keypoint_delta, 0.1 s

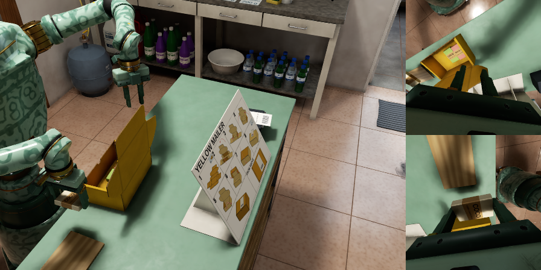R -369 819 667, 0 100 0, -96 0 29, 79. L -224 716 1012, 4 98 -19, 87 5 48, 34. Base. Camera 950, 1 65 76, 100 -1 0

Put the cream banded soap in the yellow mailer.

R517501543489499504513499495 L514499500500498490492500506 B500500500
